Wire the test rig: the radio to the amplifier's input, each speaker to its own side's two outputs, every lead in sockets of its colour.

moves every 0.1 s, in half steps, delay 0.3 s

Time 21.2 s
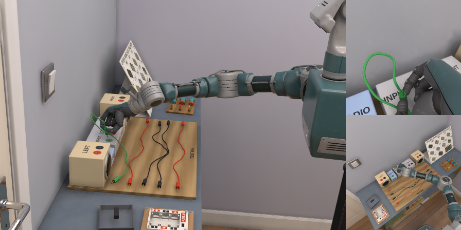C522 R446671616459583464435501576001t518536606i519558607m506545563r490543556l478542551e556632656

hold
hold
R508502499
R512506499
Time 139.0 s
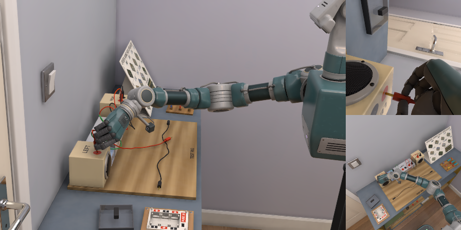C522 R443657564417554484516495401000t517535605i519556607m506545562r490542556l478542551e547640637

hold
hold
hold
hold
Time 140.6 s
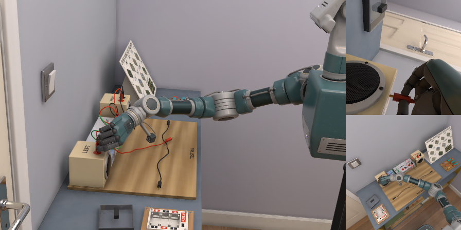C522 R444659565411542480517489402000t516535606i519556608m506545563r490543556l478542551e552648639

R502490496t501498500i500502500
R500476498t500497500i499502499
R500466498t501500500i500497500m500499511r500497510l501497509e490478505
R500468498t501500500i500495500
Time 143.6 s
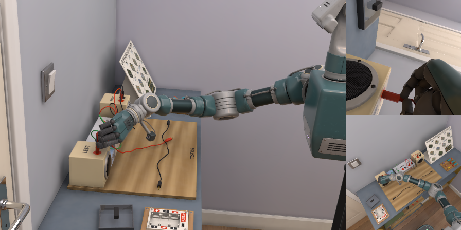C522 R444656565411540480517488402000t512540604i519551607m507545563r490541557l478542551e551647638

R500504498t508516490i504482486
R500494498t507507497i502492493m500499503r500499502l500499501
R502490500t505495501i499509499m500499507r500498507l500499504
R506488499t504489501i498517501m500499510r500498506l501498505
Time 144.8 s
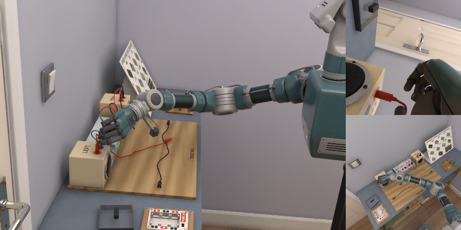C522 R447653566411543483514488402015t518526607i517567608m506543574r490540564l478540557e552644643

R562476515496542496500l501499501
R560476521493544495500
R559480527493542495500
R559486531495542494500
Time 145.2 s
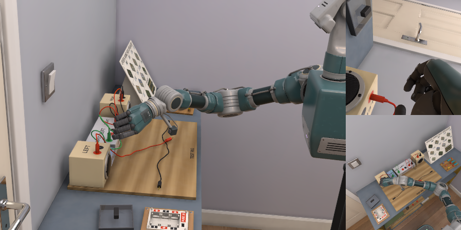C522 R458649569411545498495486401013t518527607i517567608m506543574r490540566l478540559e558650648

R557488535496542496500
R554492539496544496500
R550496542495542494500
R544500544495542492500
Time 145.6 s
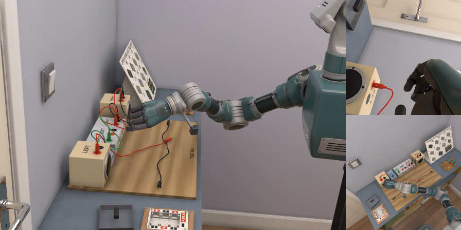C522 R471645575416549522466483407013t518527607i517567608m506543574r490540566l479539559e564660645

R542502548495542492500
R539504551497542494500
R537508553497542494500
R533512553495542492500
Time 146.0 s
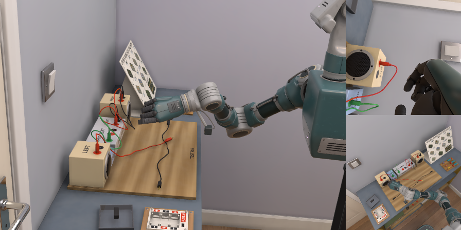C522 R481644585427554543440482422013t518527607i517567608m506543574r490540566l479539559e567665642

R529512556495540492500
R525514558497540494500
R523514558497542494500
R523516560495542494500
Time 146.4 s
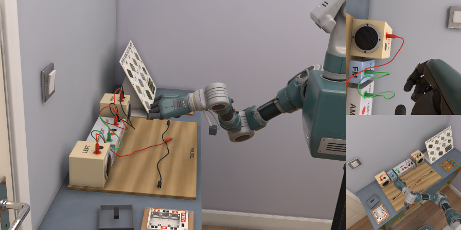C522 R489646597445558560419482443013t518527607i517567608m506543574r490540566l479539559e568668640

R521516558495540492500
R519520561495540492500
R515522561495542494500
R513524561497542494500
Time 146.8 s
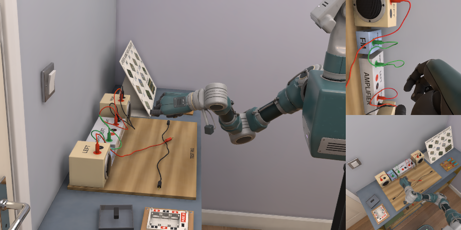C522 R495649610467562571406485469013t518527607i517567608m506543574r490540566l479539559e569670639

R513526559497540494500
R513528559495540494500e509512489
R511530559495540494500e513526469
R509534555495540494500e512532455
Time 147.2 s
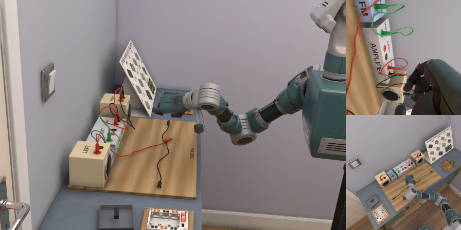C522 R499655625494566575401490502013t518527607i517567608m506543574r490540566l479539559e571671639

R509540551497540494500e510528453
R506548546497540494500e505518465
R504552540498540496500e500506480
R503552532498536496500
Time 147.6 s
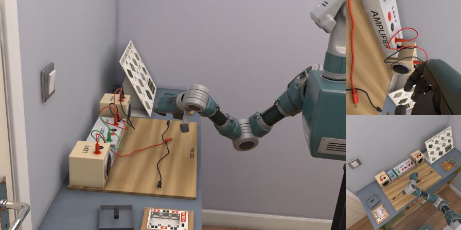C522 R502662638518569570405495530013t518527607i517567608m506543574r490540566l479539559e573676632

R502546522498530496500
R501532512498522498500
R501518506498514500500
R502508502
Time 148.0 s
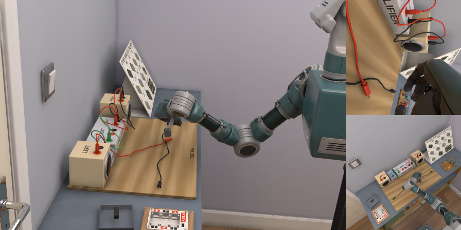C522 R504672645537569562415499552013t518527607i517567608m506543574r490540566l479539559e573677629

hold
hold
hold
hold
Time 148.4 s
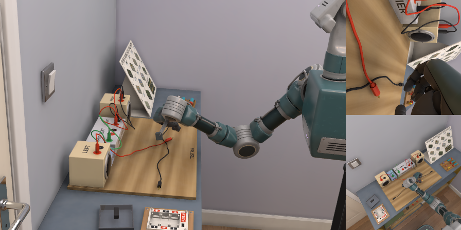C522 R504677647545570556421501562013t518527607i517567608m506543574r490540566l479539559e572677627

hold
R500498500
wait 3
R500510498502500502500
R500524498504498504500t500503499i500497499m500500499r500500499
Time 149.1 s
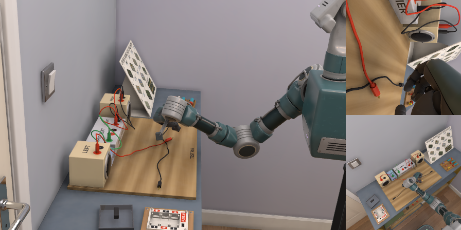C522 R504677647545570556421501562013t518527607i517567608m506543574r490540566l479539559e572677627

R500542498507498505500t500502500i500498500m500501500r499500500
R500550500507498507500t500502499i500498499
R500546500505498506500t500499500i500500501m500500501
R500534500t500499500
R500522498
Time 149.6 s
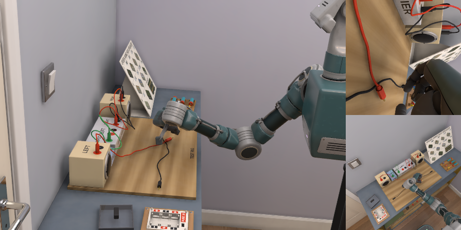C522 R503682647543569558421497561010t518529606i518565607m506543574r490540566l479539559e575679627

R502514496t500502501i500498500
R507508493495500494500t500502500i500498499m500500499
R513506489491498489500t500504499i501495498m500500497r500500498l500500498
R511502491493500491500t500504500i501495500m499500500r501500500l501500500
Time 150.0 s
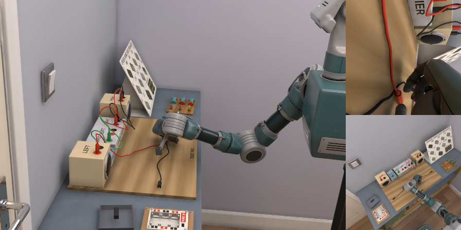C522 R503690647541569560421494560011t518528606i518565608m506543575r490540566l479539559e578681626

R504502498i500498500m500500501l500500501
Rt500502500i500502500r500500501
Rt500502500i499503500
R500500500t500503500
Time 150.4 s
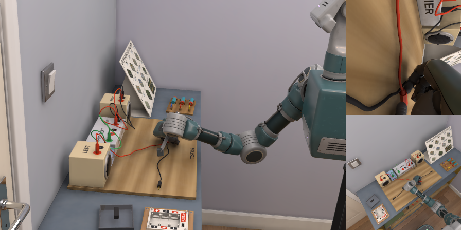C522 R505691646544569557420501560004t518533606i518561608m506543573r490540565l479539559e578681626

Rt500503500
Rt501503500
hold
hold
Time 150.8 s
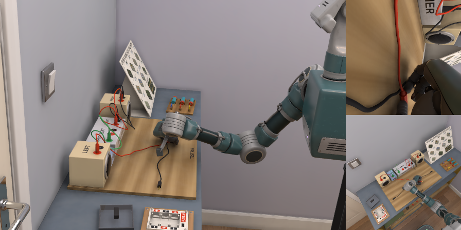C522 R505691646544569557420501560004t517534606i518563607m507543574r490540566l478539560e578681626

hold
R502498498
Rt501502500
Rt501499499i501498499l501500499
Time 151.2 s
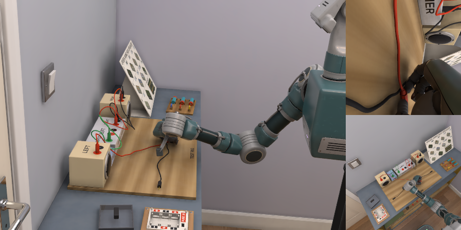C522 R505691646544569557420501560002t517536607i518563607m507543574r490540566l478539560e578681626

Rt501502497i501495498m500500497r500500497l501500497
hold
Rt500501499i500498499m500500497r500500497l501500497
Ri500499500m500500497r500500497l500500498
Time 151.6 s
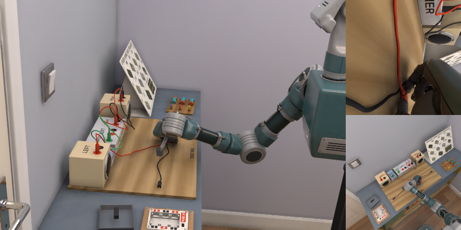C522 R505691646544569557420501560001t517537606i518563607m507543574r490540566l479539560e578681626

Rm500500497l500500498
R502498498t500502499i500498499m500500497r500501497l500500498
R502494498t501504498i501496498m500500497l501501498
R500486498498500502500i501495498m500500497r500501497l501501498
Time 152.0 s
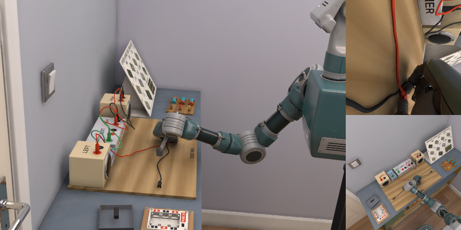C522 R505691646544569557420501560001t518536605i518561607m507543570r490540562l479539556e578681626

R500472498496500504500m500500497l500501498
R498460496491502509500t500505498r500501498
R495444494485504515500m500501498l500501498
R491434493480506520500r500501499
